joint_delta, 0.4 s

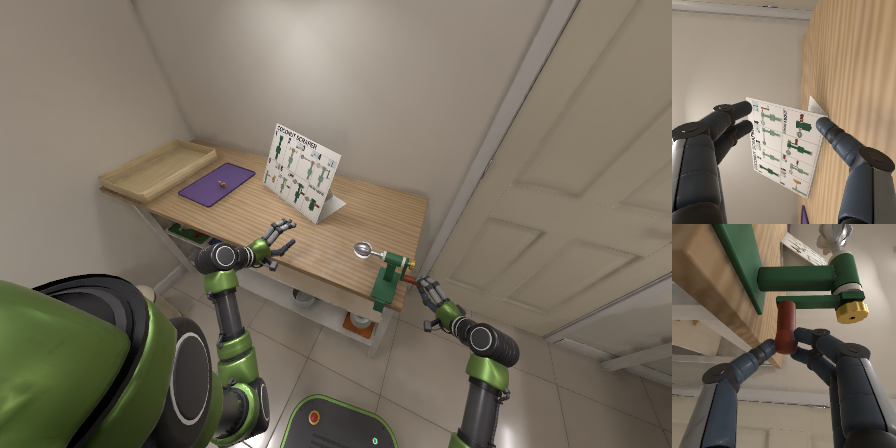R joints 11 -14 125 32 -78 -50, 523 -136 911, 76 64 -9, 1 12 99, 14, tips 0 -15 145, 12 19 146, -12 14 145. L joints 35 -3 130 40 -98 -48, 534 299 1002, 88 -48 -6, -3 7 -100, 70, tips 0 45 145, 12 -43 147, -12 -42 146. Torso joints 543. Base. Head 16 46. Camera 109 23 1550, 67 19 -72, 28 -96 0

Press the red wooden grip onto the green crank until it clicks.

R502499489515510498486t500524488i500479492m500484493 L500500500500500500501t500501500i500500500m500500500 B500500500 E500500
